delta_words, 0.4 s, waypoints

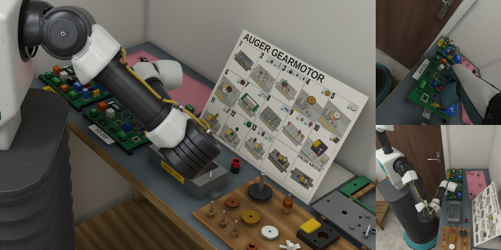R -86 983 1380, 0 100 1, -67 -1 74, 17, tips 15 25 124, 15 71 127, 6 43 74, -10 40 66, -21 39 59. Base. Camera 1039, 4 58 81, 100 -6 0

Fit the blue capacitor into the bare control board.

R right 28 up 23 away 31 cw 14 close 4t500502500i501496499m500500500r500500499l501500499 B500500500
